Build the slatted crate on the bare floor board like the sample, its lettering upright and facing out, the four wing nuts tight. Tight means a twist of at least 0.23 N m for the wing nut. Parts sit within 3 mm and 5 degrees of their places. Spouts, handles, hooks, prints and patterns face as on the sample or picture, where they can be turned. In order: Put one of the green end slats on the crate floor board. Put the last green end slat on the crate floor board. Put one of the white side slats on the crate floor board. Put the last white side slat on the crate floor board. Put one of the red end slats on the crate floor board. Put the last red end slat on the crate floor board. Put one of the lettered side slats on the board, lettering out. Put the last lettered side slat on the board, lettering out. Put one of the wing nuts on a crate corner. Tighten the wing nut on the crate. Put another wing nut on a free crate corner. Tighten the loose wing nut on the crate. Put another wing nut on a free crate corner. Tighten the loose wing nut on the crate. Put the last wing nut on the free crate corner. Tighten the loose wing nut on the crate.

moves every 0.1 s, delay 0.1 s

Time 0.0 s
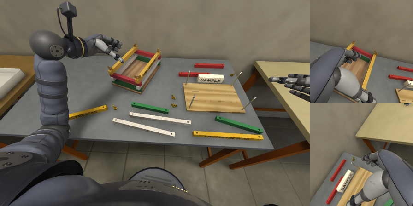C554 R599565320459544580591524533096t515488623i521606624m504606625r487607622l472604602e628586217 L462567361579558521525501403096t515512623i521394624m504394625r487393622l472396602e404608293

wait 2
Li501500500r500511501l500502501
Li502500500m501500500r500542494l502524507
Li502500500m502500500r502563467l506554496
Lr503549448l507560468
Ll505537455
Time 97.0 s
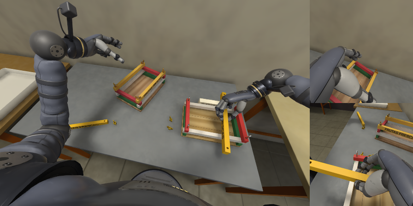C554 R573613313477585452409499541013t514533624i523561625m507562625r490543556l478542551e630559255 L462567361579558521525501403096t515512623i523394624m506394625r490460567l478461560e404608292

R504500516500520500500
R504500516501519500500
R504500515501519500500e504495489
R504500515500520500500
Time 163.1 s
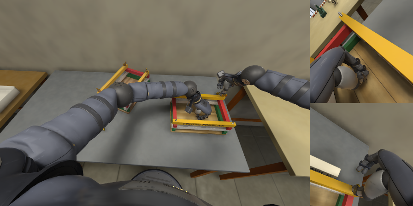C554 R591624364500600500518500598034t515521625i524570625m507570625r490540566l478539559e624557271 L561650333501600500405501530000t515458624i523451625m507451625r490457556l478458551e466584320

R509503510t500505499
R510503507
R511503505t499504499
R512502502
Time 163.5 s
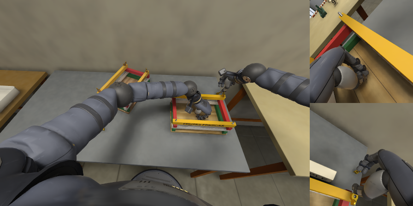C554 R594624366500600500518500598030t517525624i524570625m507570625r490540566l478539559e624558271 L561650333501600500405501530000t515458624i523451625m507451625r490457556l478458551e466584320

R512503499t498501500
R511503496t497500500
R509503494t497498501
R506503493t497497501
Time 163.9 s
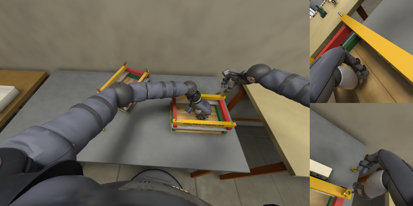C554 R598624364500600500518500598028t515527624i524570625m507570625r490540566l478539559e625558268 L561650333501600500405501530000t515458624i523451625m507451625r490457556l478458551e466584320

R503503492t498496501
R500503492
R497502493t499496500
R494502494t500495500
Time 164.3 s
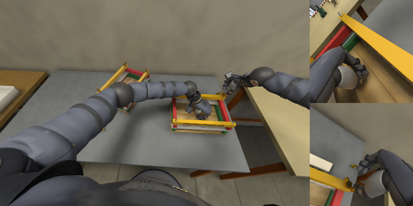C554 R598624360500600500518500598030t513525624i524570625m507570625r490540566l478539559e627558265 L561650333501600500405501530000t515458624i523451625m507451625r490457556l478458551e466584320

R493502496t501496501
R492502499t501496501
R491502502t502497501
R491503505
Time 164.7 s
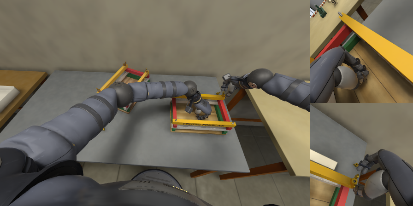C554 R594624358500600500518500598033t512522625i524570625m507570625r490540566l478539559e627558265 L561650333501600500405501530000t515458624i523451625m507451625r490457556l478458551e466584320

R492503508t503499500
R494502510t504501500e495498509
R496502512e494497511
R499502513t504504499
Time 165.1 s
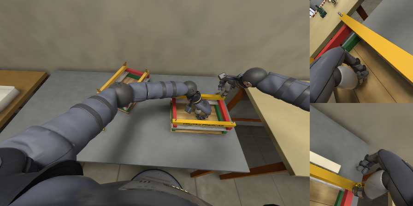C554 R591625361500600500518500598037t514518625i524570625m507570625r490540566l478539559e625558269 L561650333501600500405501530000t515458624i523451625m507451625r490457556l478458551e466584320

R502502513t503505499
R505502512t502506499
R508503511t501506499
R510503509t499506499
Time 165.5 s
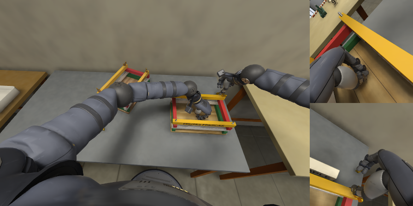C554 R592624365500600500518500598033t518522624i524570625m507570625r490540566l478539559e623558271 L561650333501600500405501530000t515458624i523451625m507451625r490457556l478458551e466584320

R511502506
R512502503t498503500
R513503500t497502500
R511503498
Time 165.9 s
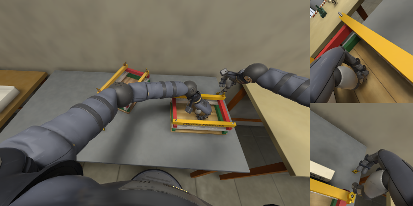C554 R596624366500600500518500598029t518526624i524570625m507570625r490540566l478539559e624558270 L561650333501600500405501530000t515458624i523451625m507451625r490457556l478458551e466584320

R509503495t496499500
R507503493
R505503492t497497501
R501503492t497496501
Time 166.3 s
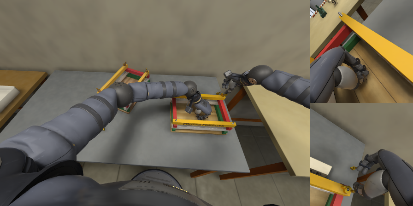C554 R598624362500600500518500598028t515527624i524570625m507570625r490540566l478539559e626558267 L561650333501600500405501530000t515458624i523451625m507451625r490457556l478458551e466584320

R499503493t498495501
R496502494
R494502495t501495500
R492502498
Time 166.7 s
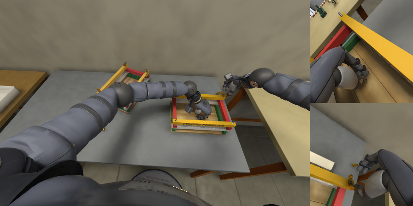C554 R596624359500600500518500598031t512524624i524570625m507570625r490540566l478539559e627558264 L561650333501600500405501530000t515458624i523451625m507451625r490457556l478458551e466584320

R491503501t502496500
hold
Rt503498501
Rt504500501
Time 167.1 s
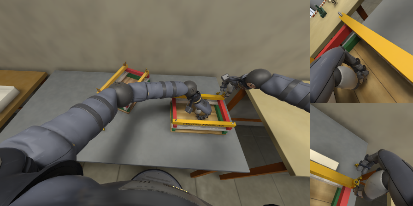C554 R594625358500600500518500598034t513521624i524570625m507570625r490540566l478539559e627558265 L561650333501600500405501530000t515458624i523451625m507451625r490457556l478458551e466584320

R501502502
R500502503t504501500
R497502504t503502500
R494502506
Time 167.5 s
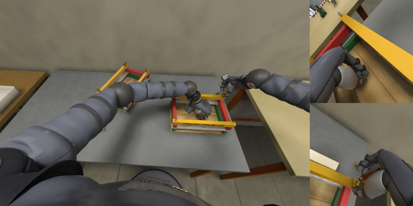C554 R593625358500600500518500598034t514521625i524570625m507570625r490540566l478539559e627558266 L561650333501600500405501530000t515458624i523451625m507451625r490457556l478458551e466584320

R493502509t503502499
R495502512t503503499e495498509
R498502513t503504499e495497509
R501502513t502505499
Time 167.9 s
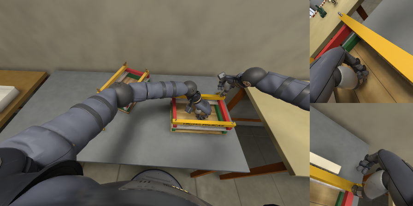C554 R591624362500600500518500598035t516520624i524570625m507570625r490540566l478539559e625558269 L561650333501600500405501530000t515458624i523451625m507451625r490457556l478458551e466584320

R504502512t501505499
R507502511t500505499
R510503509t499505500
R511503507
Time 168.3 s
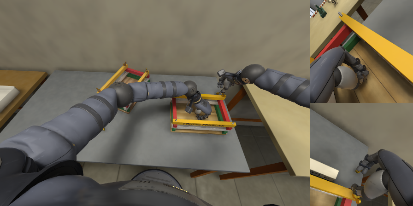C554 R593624365500600500518500598031t518524624i524570625m507570625r490540566l478539559e623558271 L561650333501600500405501530000t515458624i523451625m507451625r490457556l478458551e466584320

R512503504t498503500
R512503501t497502500
R512503498t497501500
R510503496t496499500
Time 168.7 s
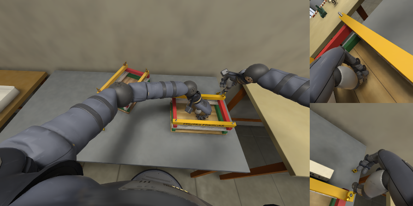C554 R597624365500600500518500598028t517527624i524570625m507570625r490540566l478539559e624558270 L561650333501600500405501530000t515458624i523451625m507451625r490457556l478458551e466584320

R508503494
R505503493t497496500
R502502492
R499502492t499495501
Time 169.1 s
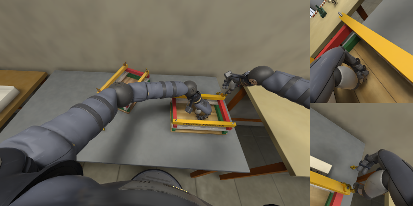C554 R598625361500600500518500598029t514526624i524570625m507570625r490540566l478539559e626558266 L561650333501600500405501530000t515458624i523451625m507451625r490457556l478458551e466584320

R496502493t499495501
R494503495t500495501
R492503497
R491502500t502497500
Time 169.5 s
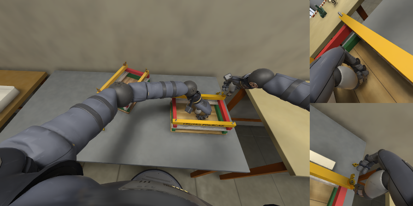C554 R596625358500600500518500598032t513523625i524570625m507570625r490540566l478539559e627558264 L561650333501600500405501530000t515458624i523451625m507451625r490457556l478458551e466584320

R491502503
R491502506
R493502509t503500500
R494502511t504501500e495498509
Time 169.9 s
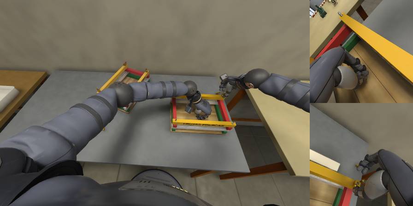C554 R592625359500600500518500598035t512519624i524570625m507570625r490540566l478539559e626558267 L561650333501600500405501530000t515458624i523451625m507451625r490457556l478458551e466584320

R497502512t504503500e495497509
R500502513t504504500
R504503513t503505500
R506503512t502506499
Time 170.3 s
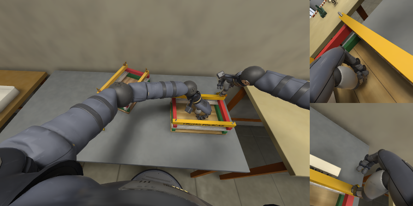C554 R591625363500600500518500598036t517519625i524570625m507570625r490540566l478539559e624558270 L561650333501600500405501530000t515458624i523451625m507451625r490457556l478458551e466584320

R509503510t500506499
R511502508t499506499
R512502505
R512503502t497503500
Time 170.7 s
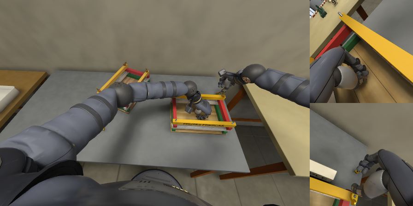C554 R594625366500600500518500598030t518525624i524570625m507570625r490540566l478539559e624558271 L561650333501600500405501530000t515458624i523451625m507451625r490457556l478458551e466584320

R512503499
R511503497t496500500
R509503494
R506503493t497498500
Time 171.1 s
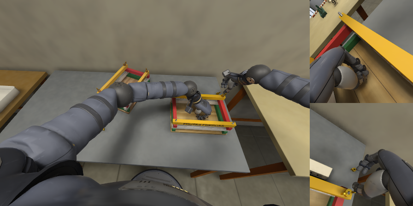C554 R598625364500600500518500598027t516528624i524570625m507570625r490540566l478539559e625558268 L561650333501600500405501530000t515458624i523451625m507451625r490457556l478458551e466584320

R503502492t497496500
R500502492
R497503493t499495500
R494503494t500495501
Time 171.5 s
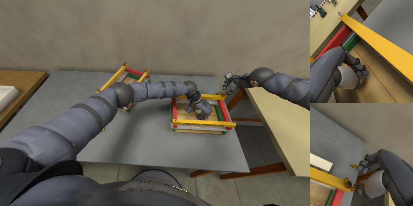C554 R598625360500600500518500598029t513526624i524570625m507570625r490540566l478539559e627558265 L561650333501600500405501530000t515458624i523451625m507451625r490457556l478458551e466584320

R493503496
R492502499t501496501
R491502502t502497500
R490502505t503498500
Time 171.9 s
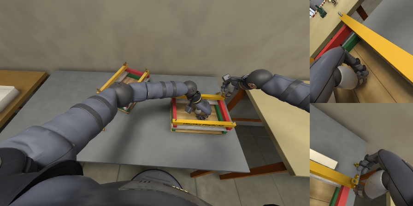C554 R594625358500600500518500598033t512522624i524570625m507570625r490540566l478539559e627558265 L561650333501600500405501530000t515458624i523451625m507451625r490457556l478458551e466584320

R492502508e496497508
R494502510t504501500
R496502512
R499502513t504504500
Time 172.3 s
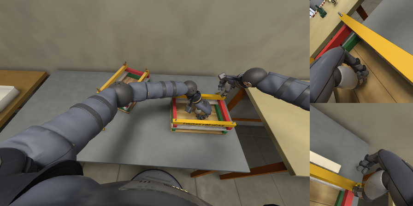C554 R591625361500600500518500598036t514519624i524570625m507570625r490540566l478539559e625557269 L561650333501600500405501530000t515458624i523451625m507451625r490457556l478458551e466584320

R502503513t503505500
R505503512t502506500
R508503510t501507500
R510501509
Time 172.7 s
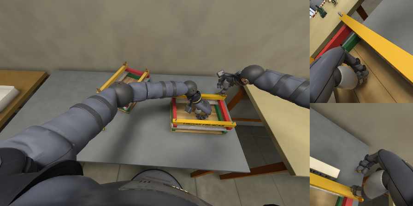C554 R592625365500600500518500598035t518520625i524570625m507570625r490540566l478539559e624558271 L561650333501600500405501530000t515458624i523451625m507451625r490457556l478458551e466584320

R506494506t498507499
R501488500
R500488484t496505499
R500494471t497500500
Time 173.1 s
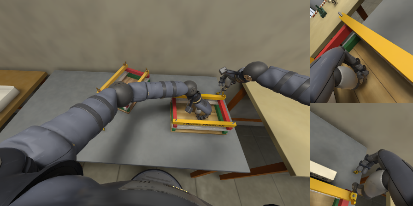C554 R592620362500600500518500598028t516527624i524570625m507570625r490541566l478539559e625556268 L561650332501600500405501530000t515458624i523451625m507451625r490457556l478458551e466584320

R501498477t499497500
hold
Rt500497500
hold
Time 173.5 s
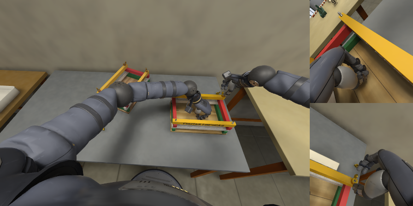C554 R592619356500600500518500598031t515524624i524570625m507570625r490541566l478539559e628556264 L561650333501600500405501530000t515458624i523451625m507451625r490457556l478458551e466584320

hold
hold
R502502502
R502503502
hold
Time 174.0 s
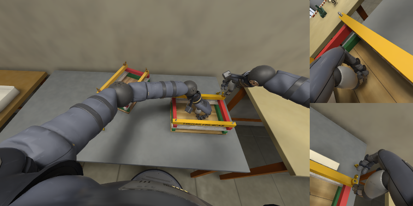C554 R592620356500600500518500598032t515523624i524570625m507570625r490541566l478539559e628556264 L561650333501600500405501530000t515458624i523451625m507451625r490457556l478458551e466584320

hold
hold
R502502502500496501500t500505500i500495500m500495500
R501501502500492501500
R502501502500488500500t500505500i500495500m500495500e502496496
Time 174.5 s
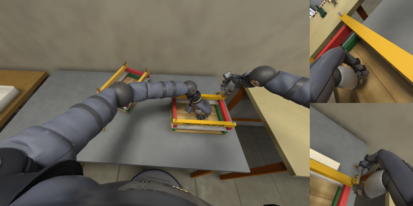C554 R592620356500600500513500599025t515527624i524566625m507567625r490541566l478539559e628556263 L561650333501600500405501530000t515458624i523451625m507451625r490457556l478458551e466584320

R501502502500484500500t500504500i500495500m500495500
R501502501499479500500t500504500
R501503501499476500500t500502500i500499500m500499500
R502502502500471501500t500507498i499497499m499497499r500500499l501500499
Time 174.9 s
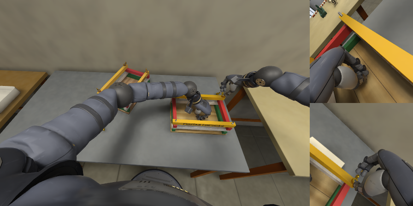C554 R592620356500600499484501599016t515531624i524562625m507562625r490541566l478539559e629556261 L561651333501600500405501530000t515458624i523451625m507451625r490457556l478458551e466584320

R503502501500467501500t500502500i500499500m500499500r500499500l501500500
R503502501500465500500t500506498i500496499m500496499r500500499l500500499
R501502501500463500500t500498501i500501501m500501501r500500501l500500501
R501502502500462501500e491516514
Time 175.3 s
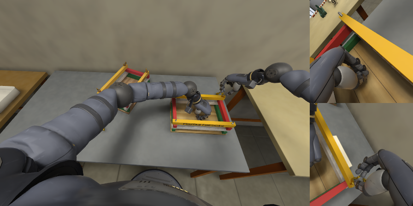C554 R592620355500600499438501579009t515536623i524560625m506560625r490540565l479539559e628559263 L561651333501600500405501530000t515458624i523451625m507451625r490457556l478458551e466584320

R502502502500466501500
R501503501500472500500
R501507501500479500500
R502512502500485500500
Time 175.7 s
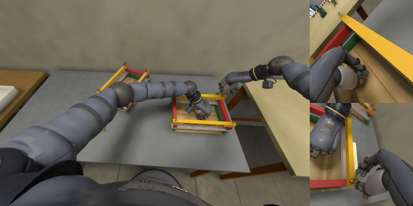C554 R592620355500600500412500547013t515533624i523561626m506562626r490540566l479539560e624563270 L561650333501600500405501530000t515458624i523451625m507451625r490457556l478458551e466584320

R502515502500491500500
R502514502500498500500
R501509503500510500500
R501505503499521500500
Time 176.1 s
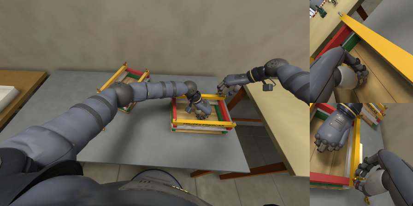C554 R592625355500600500411500545014t515533624i523561626m506562626r490540566l479539560e623565270 L561650333501600500405501530000t515458624i523451625m507451625r490457556l478458551e466584320

R501503502499531500500
R501502503500537500500e514487478
R501502504500538500500m500499499
R501502504500535501500m500498499
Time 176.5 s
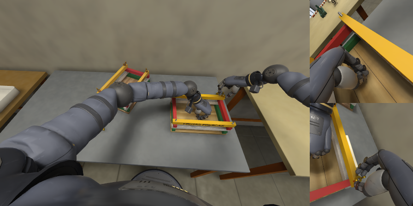C554 R592625355500600500443500582016t514531625i523561626m506563626r490540566l479539560e628561263 L561650333501600500405501530000t515458624i523451625m507451625r490457556l478458551e466584320

R501502504500533501500
R501502504499533500500m500497499e501488500
R501503504499533500500e499490504
R502503504499536500500t503503500
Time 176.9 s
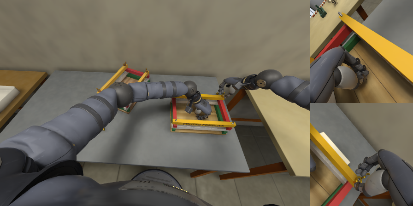C554 R592625356500600499487501599016t513530625i523561626m507563626r490540566l479539560e628557262 L561650333501600500405501530000t515458624i523451625m507451625r490457556l478458551e466584320

R502502504500541500500
R503502504500544500500t505504499m499496498
R503502504500545500500
R503503505499545500500e482503529
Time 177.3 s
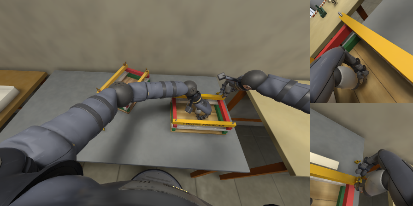C554 R592625356499600500546500589017t512530625i523561626m507563626r490540566l479539560e625559268 L561650333501600500405501530000t515458624i523451625m507451625r490457556l478458551e466584320

R503502504499545500500t506505499m499495499
R503502504499545500500t507506499m499495499
R503502503499545500500t508507499
R503502503499545500500t509508499m498494498
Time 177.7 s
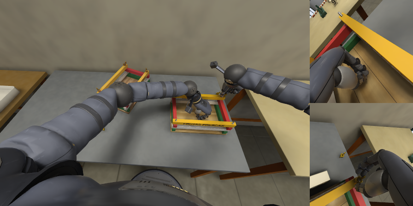C554 R593625357499600500590501543018t511529625i523561626m507563626r490540566l479539560e616561281 L561650333501600500405501530000t515458624i523451625m507451625r490457556l478458551e466584320

R503503503499545500500t511509498e471506528
R503503502499541500500t512510498m499493497
R502502502499533500500t514511498
R501503502499522501500t515511498m499492497
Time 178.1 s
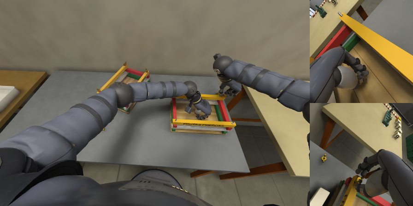C554 R594625357500600500599500488019t509529625i523561626m507564626r490540566l479539560e606564290 L561650333501600500405501530000t515458624i523451625m507451625r490457556l478458551e466584320

R501503502499511501500t516512497m498491496
R501503503499497501500t517504498i500508500m498498497
R500503503499481501500t518503498m498499496
R501502505500471501500t516502497m499499496
